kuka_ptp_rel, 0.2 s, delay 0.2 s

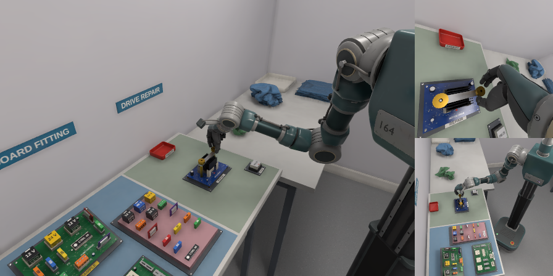R joints -14 17 34 111 -9 -87 57, 306 -514 105, 1 0 -100, 9 -100 0, 31, tips 15 24 124, 24 70 125, 7 70 125, -10 40 66, -22 39 60. Torso joints 889. Base. Camera 542 304 681, -21 -82 -53, -97 24 1

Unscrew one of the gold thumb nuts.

PTP_REL {A1 6.71, A2 -0.87, A3 1.60, A4 -5.93, A5 -6.41, A6 -7.26, A7 9.99}
GRIP(31.6)
